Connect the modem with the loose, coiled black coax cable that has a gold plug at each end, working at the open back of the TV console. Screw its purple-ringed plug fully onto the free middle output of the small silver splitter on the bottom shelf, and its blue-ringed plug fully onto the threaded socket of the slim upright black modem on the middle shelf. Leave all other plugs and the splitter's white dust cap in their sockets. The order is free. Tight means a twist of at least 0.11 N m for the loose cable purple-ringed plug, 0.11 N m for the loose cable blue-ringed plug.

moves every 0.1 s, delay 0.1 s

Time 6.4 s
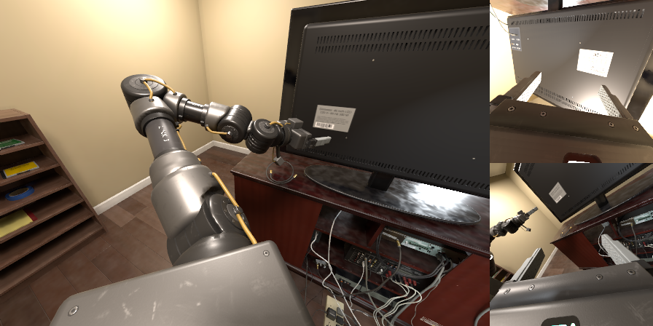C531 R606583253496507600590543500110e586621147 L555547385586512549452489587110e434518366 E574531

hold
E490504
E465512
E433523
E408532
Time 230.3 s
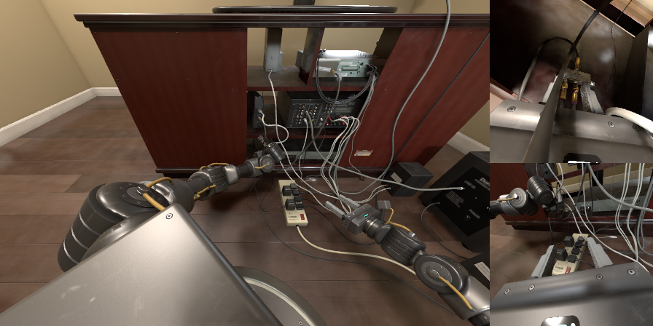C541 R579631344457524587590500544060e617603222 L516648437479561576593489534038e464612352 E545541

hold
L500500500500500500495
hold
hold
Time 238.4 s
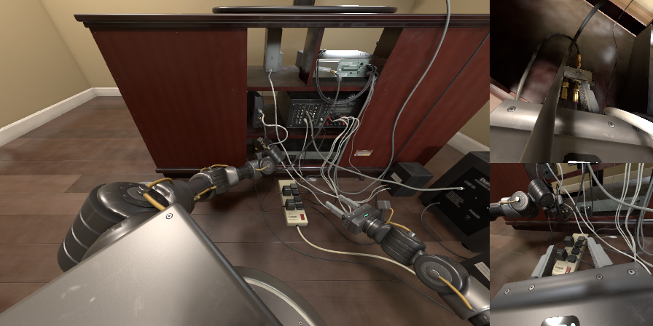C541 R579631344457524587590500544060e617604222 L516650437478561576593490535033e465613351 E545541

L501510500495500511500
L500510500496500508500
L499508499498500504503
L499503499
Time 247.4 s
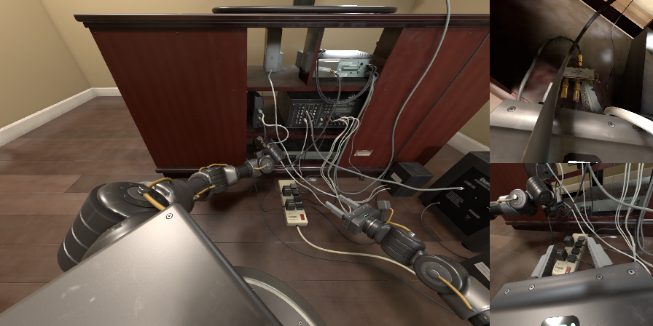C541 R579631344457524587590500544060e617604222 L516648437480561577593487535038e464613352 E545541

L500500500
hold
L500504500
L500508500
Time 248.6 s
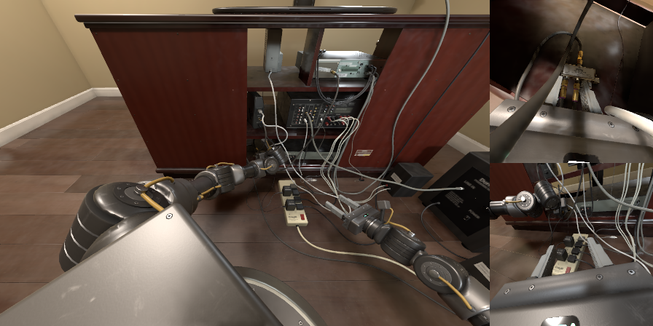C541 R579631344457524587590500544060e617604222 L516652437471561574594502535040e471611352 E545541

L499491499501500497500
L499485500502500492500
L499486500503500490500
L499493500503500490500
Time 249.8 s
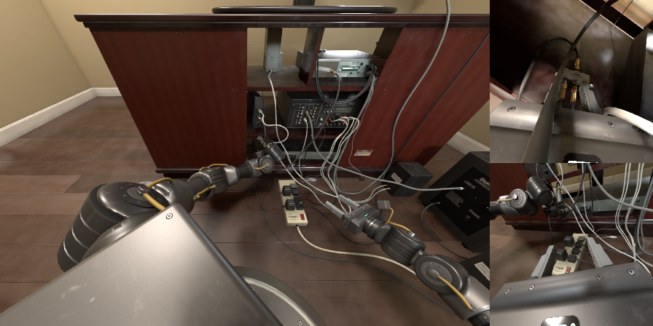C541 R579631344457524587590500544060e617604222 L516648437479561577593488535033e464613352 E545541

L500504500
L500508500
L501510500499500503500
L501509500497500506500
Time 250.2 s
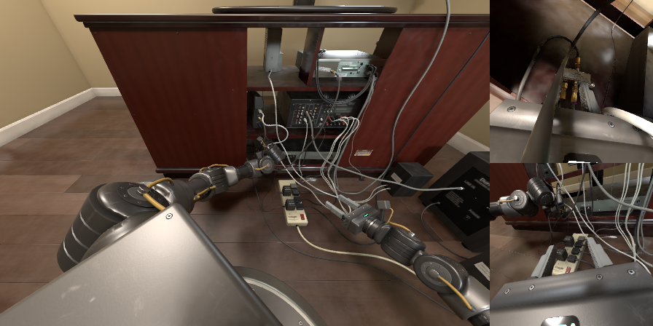C541 R579631344457524587590500544060e617604222 L516649437480561577593488535033e464613351 E545541

L502508500496500509500
L501509500496500511500
L501509500497500508500
L500507500498500504503
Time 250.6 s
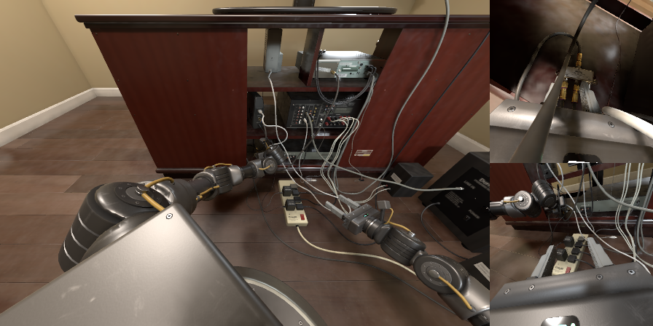C541 R587630343458524587590500543060e624603221 L525650437474561575594499534035e477611352 E545541

L499502500
L499499499499500500500
L499492499500500496500
L499486500502500493500
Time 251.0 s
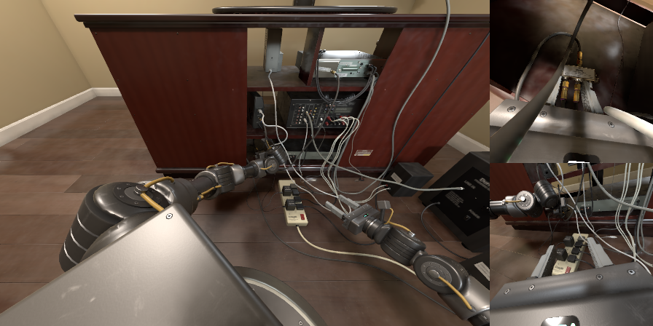C541 R579631344457524587590500544060e617604222 L516652437471561574594502535038e470611352 E545541

L499487500504500490500
L498493500504500490500
hold
hold
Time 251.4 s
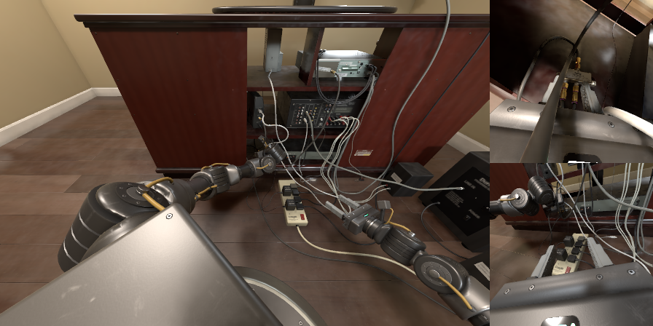C541 R579631344457524587590500544060e617604222 L516648437478561576593490535038e465613352 E545541

hold
L500500500500500500494
hold
hold
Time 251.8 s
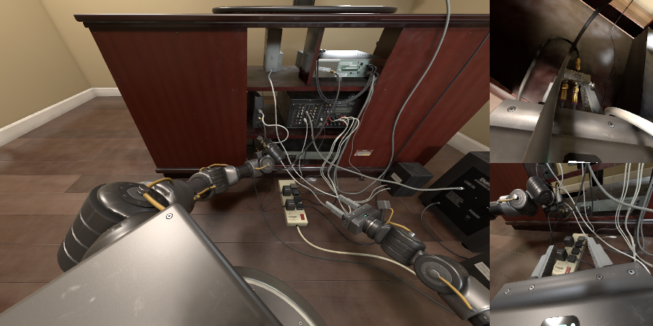C541 R579631344457524587590500544060e617604222 L516648437479561576593488535038e464613352 E545541

hold
hold
L500504500
L500507500
L501510500499500503500
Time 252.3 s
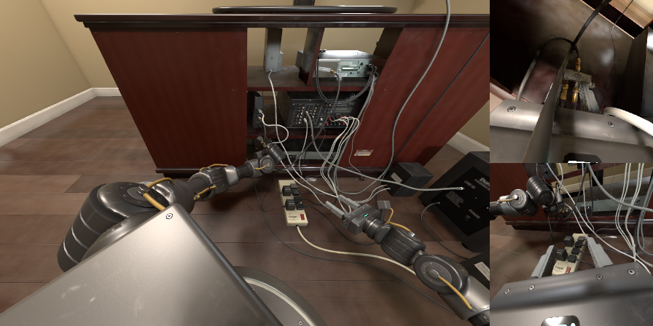C541 R579631344457524587590500544060e617604222 L516648437479561576593488535032e464613352 E545541

L502509500498500506500
L502510500496500509500
L501510500495500511500
hold
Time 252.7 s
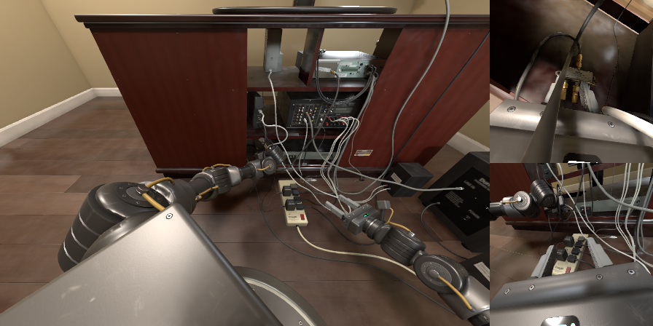C541 R579631344457524587590500544060e617604222 L516650437475561575594494535034e468612352 E545541

hold
L499506500499500501507
hold
hold
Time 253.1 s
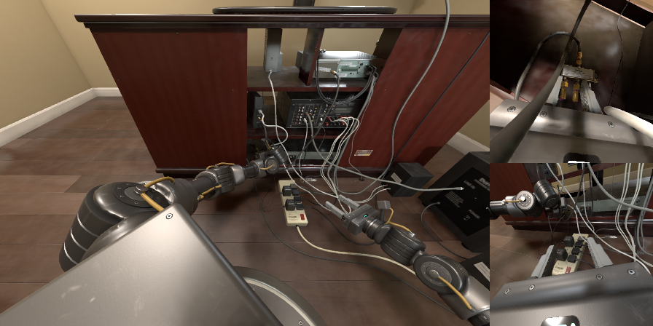C541 R579631344457524587590500544060e617604222 L517652437472561574594501535035e471611352 E545541

hold
hold
hold
hold
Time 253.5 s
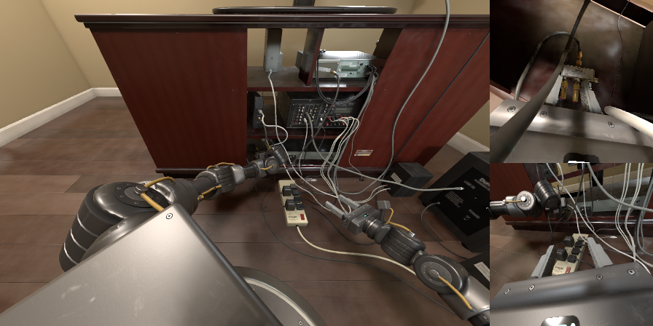C541 R579631344457524587590500544060e617604222 L517652437471561574594502535035e471611352 E545541

hold
hold
hold
hold
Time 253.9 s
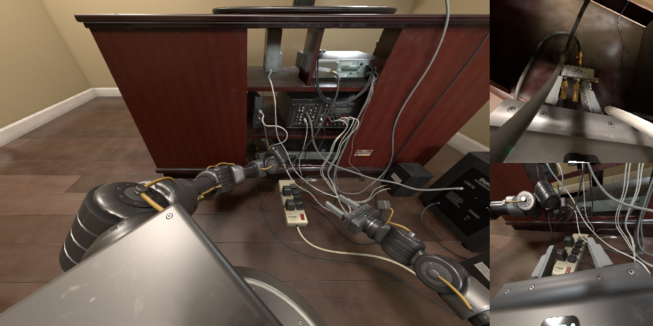C541 R579631344457524587590500544060e617604222 L517652437471561574594502535035e471611352 E545541

hold
L499502499499500500510
L499499499499500500503
L499492499501500497500
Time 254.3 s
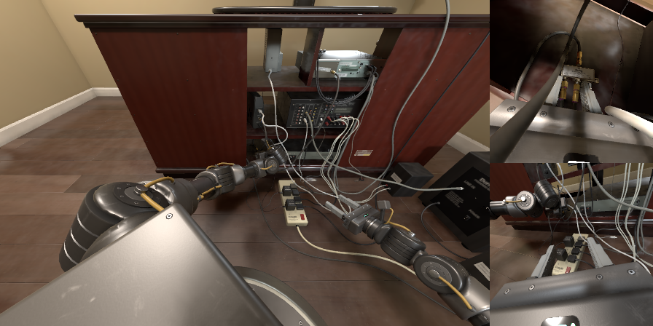C541 R579631344457524587590500544060e617604222 L516652437472561574594502535035e471611352 E545541

L499485499503500493500e483500504
L498487500504500490500
L498493500503500490500
L499499500502500493500
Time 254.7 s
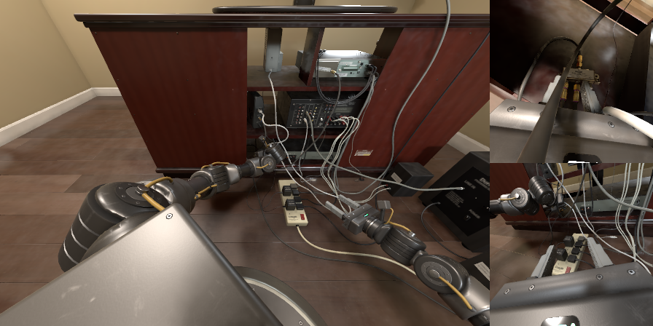C541 R579631344457524587590500544060e617604222 L516648437477561576593492535038e466612353 E545541

hold
hold
L500499500500500500494
hold
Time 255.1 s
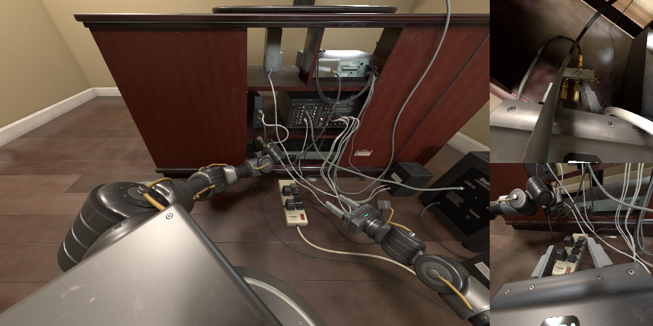C541 R579631344457524587590500544060e617603222 L516648437480561576593487535038e463613352 E545541

hold
hold
hold
L500503500
L500507500
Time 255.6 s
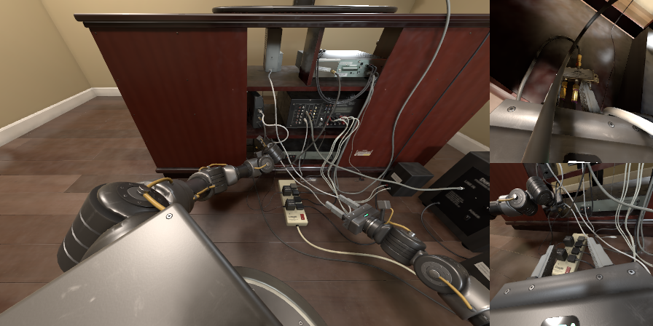C541 R579631344457524587590500544060e617603222 L516648437480561576593487535033e463613352 E545541

L500507500
hold
hold
hold
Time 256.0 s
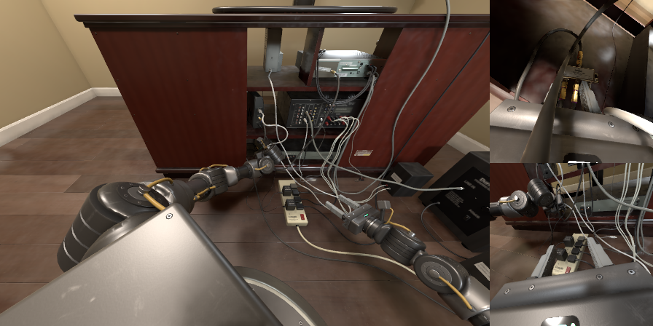C541 R579631344457524587590500544060e617604222 L516649437480561577593487534033e464613351 E545541

hold
L500505500499500503500
L501507500498500506500
L501507500498500505500
hold
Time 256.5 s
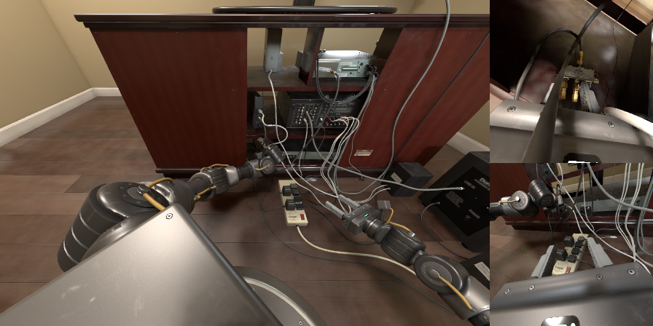C541 R579631344457524587590500544060e617604222 L516650437478561576593491535034e466613352 E545541

hold
hold
hold
L500500499500500500504
L500499498
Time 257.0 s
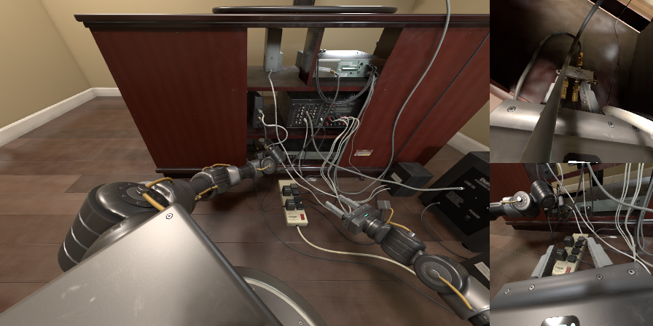C541 R579631344457524587590500544060e617604222 L516651437477561576594493535034e467613352 E545541

L500494498500500499500
L500489499501500497500
L499489501502500495500
L497494502502500495500
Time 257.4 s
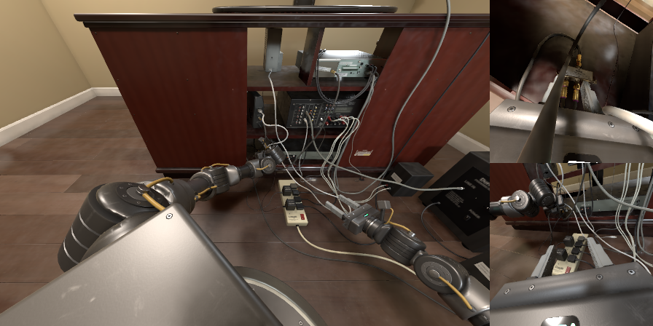C541 R579631344457524587590500544060e617603222 L516649436478561576593491534038e465613352 E545541

hold
hold
hold
L501499500500500500493
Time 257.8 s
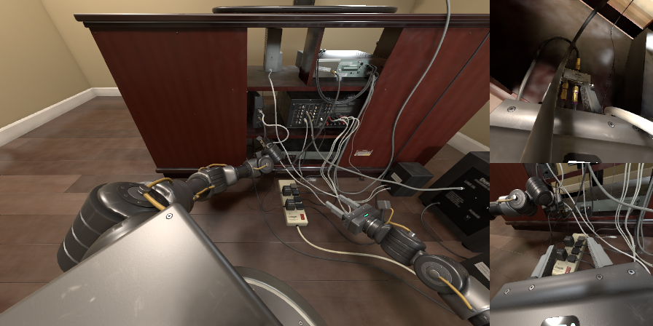C541 R579631344457524587590500544060e617603222 L515648437480561577593487534038e463613352 E545541

hold
hold
hold
L500500500
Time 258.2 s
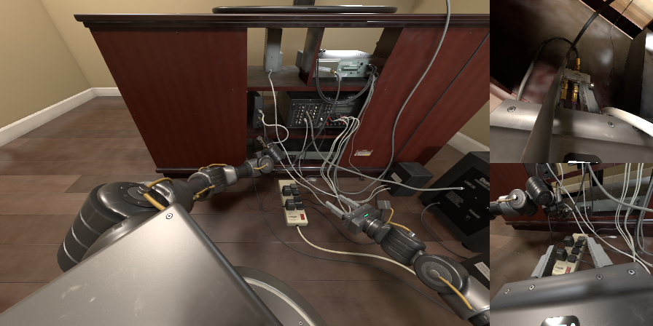C541 R579631344457524587590500544060e617604222 L516648437480561577593487534031e463613352 E545541

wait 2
L500504500
L500507500
L500509500499500502500
L501507500498500504500
L502507500497500506500
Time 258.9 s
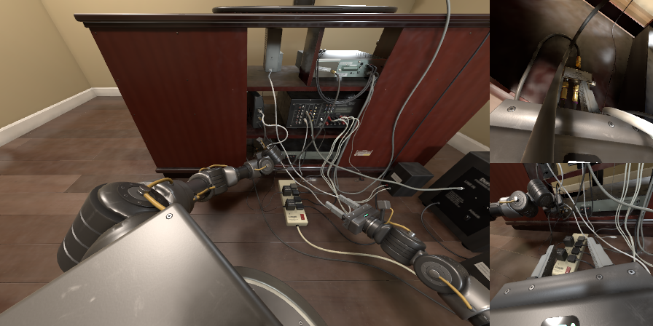C541 R579631344457524587590500544060e617603222 L516650437480561577593487534031e464614351 E545541

L502507500497500508500
L501507500
L500507500498500503500
hold
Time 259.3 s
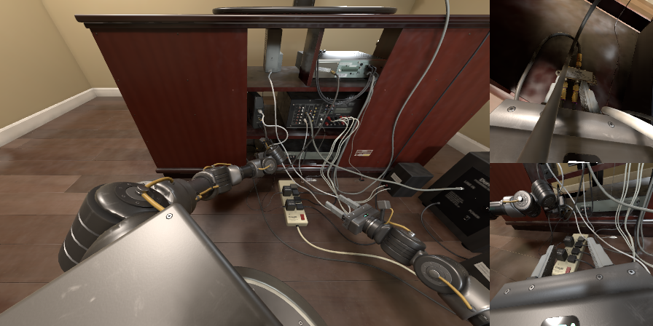C541 R579631344457524587590500544060e617604222 L516650437475561575594496535033e468612352 E545541

hold
hold
L500507500
L500508500
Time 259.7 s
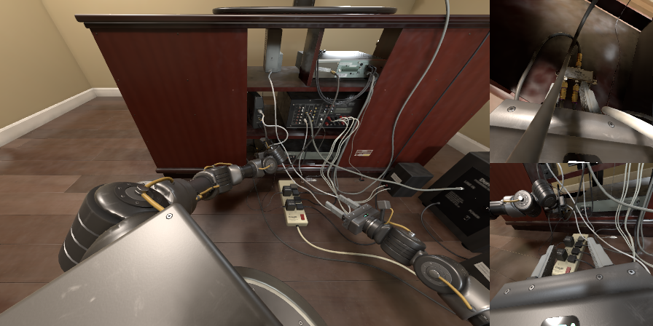C541 R579631344457524587590500544060e617604222 L516650437474561575594497535033e468612352 E545541

hold
hold
hold
hold
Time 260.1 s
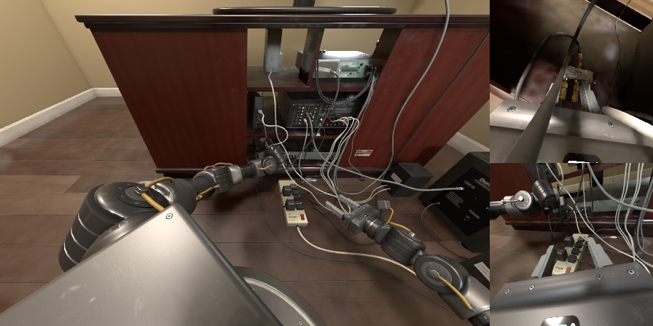C541 R579631344457524587590500544060e617604222 L516651437474561575594497535034e469612352 E545541

L500505499499500500505
L500501498
L499496498501501495500
L498488499503500490500
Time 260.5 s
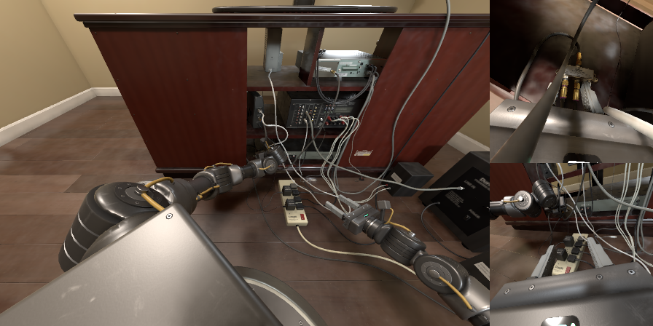C541 R579631344457524587590500544060e617604222 L517651437474561575594497535039e469612352 E545541

L497490500505500487500
L497495500504500488500
L497499501503500492500
hold
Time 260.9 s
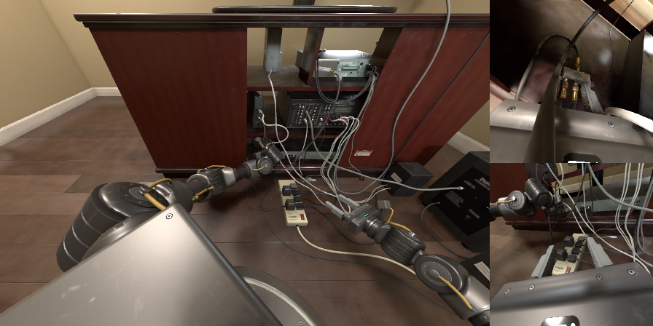C541 R579631344457524587590500544060e617603222 L515648436484561578592481534039e462614351 E545541

hold
L500500500500500500493
hold
hold
hold
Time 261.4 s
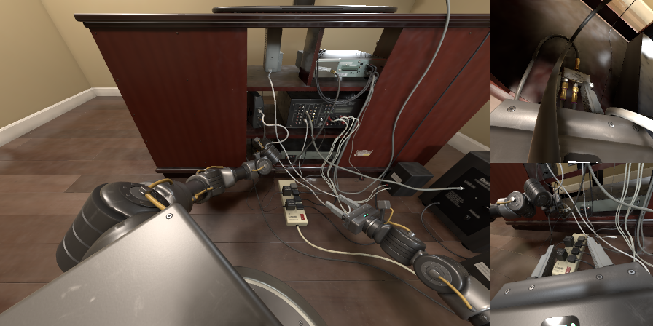C541 R579631344457524587590500544060e617603222 L515648437485560578592479534039e461615351 E545541

hold
L500504500
L501509500
L501509500498500504500
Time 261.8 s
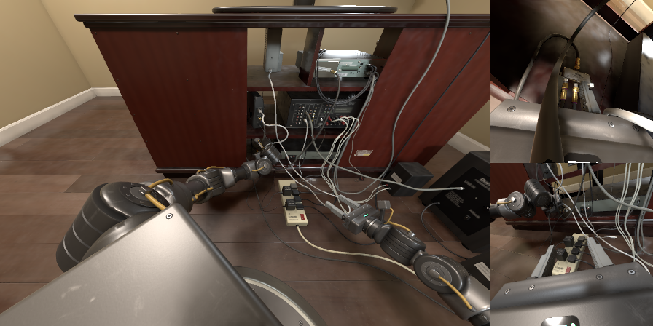C541 R579631344457524587590500544060e617604222 L515649437485560578592479534032e461615350 E545541

L502506500497500509500
L502505501495500513500
L502506501495500514500
L501506500496500510500
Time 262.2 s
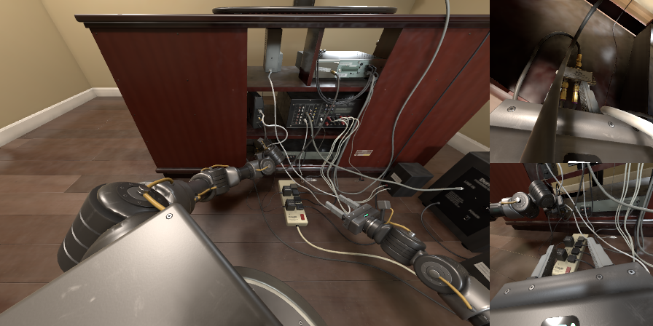C541 R579631344457524587590500544060e617604222 L516650437477561576593491535033e465614351 E545541

hold
hold
hold
L499503500499500500504
L499500500499500499500
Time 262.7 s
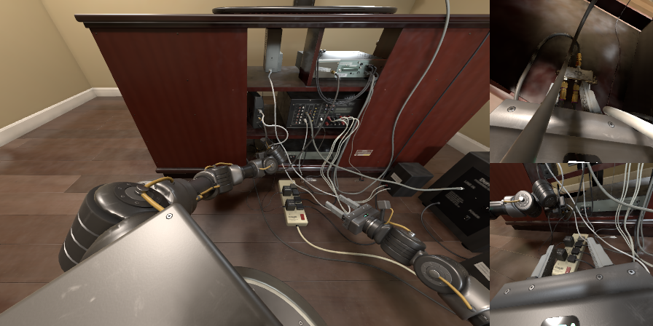C541 R579631344457524587590500544060e617604222 L517651437474561575594497535034e469612352 E545541

L498496500501501495500
L498490500503501490500
L497490500504500487500
L497495501504500488500
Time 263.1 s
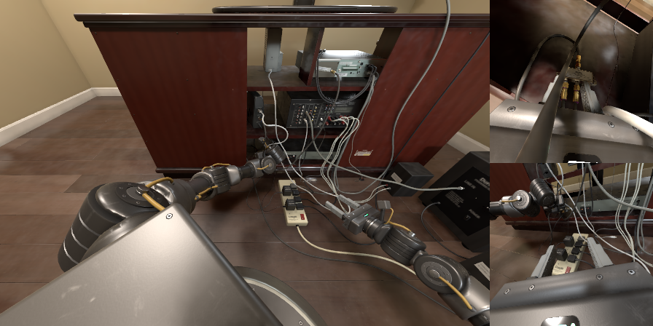C541 R579631344457524587590500544060e617603222 L516649437478561576594491534038e465613352 E545541

L497498501503499492500
hold
hold
L500500500500500500493
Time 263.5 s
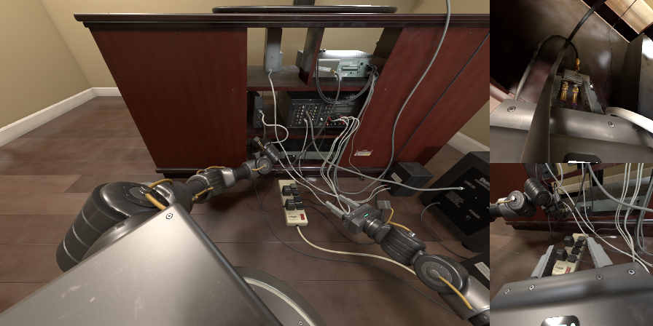C541 R579631344457524587590500544060e617603222 L515648437484560578592479534038e462615350 E545541

hold
hold
hold
L500501500
L500505500
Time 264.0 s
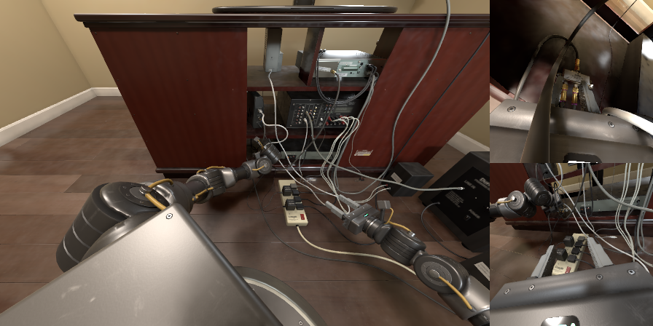C541 R579631344457524587590500544060e617604222 L515648437484560578592479534031e462615350 E545541

L500509500
L501509500499501503500
L501505500498501505500
hold
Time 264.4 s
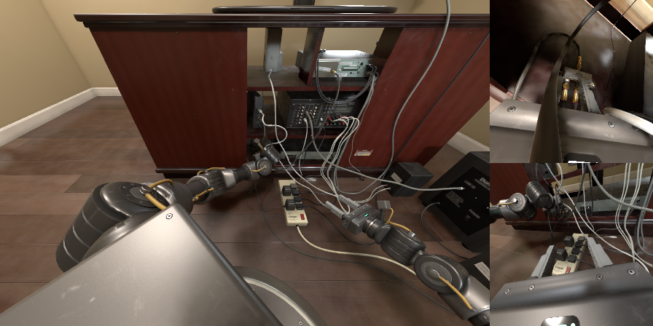C541 R579631344457524587590500544060e617604222 L515650437484560578592480534031e462616350 E545541

L500503500499500502500
hold
hold
L500504500498500504500
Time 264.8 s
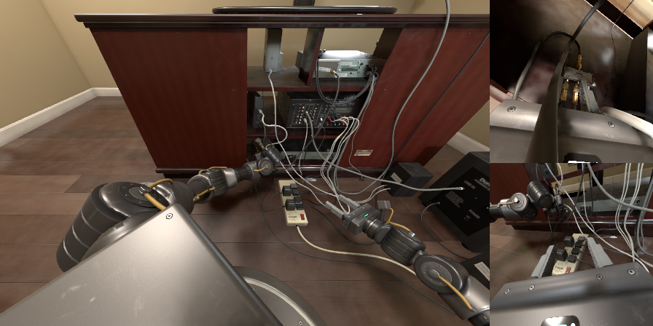C541 R579631344457524587590500544060e617604222 L516650437482560578593483534031e463615350 E545541

L501504501497500507500
L501505501496500510500
L501506500495500510500
L501506499496500508500
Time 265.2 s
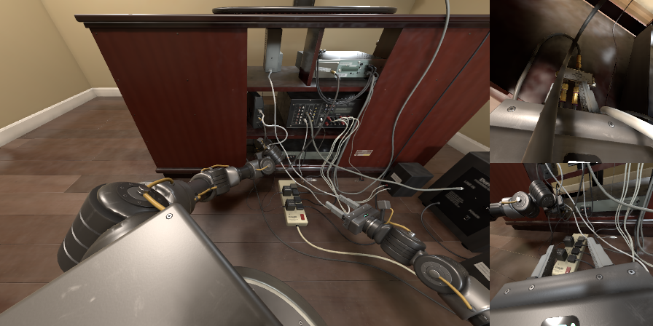C541 R579631344457524587590500544060e617604222 L516650438478561576593490535032e466613351 E545541

hold
hold
hold
hold
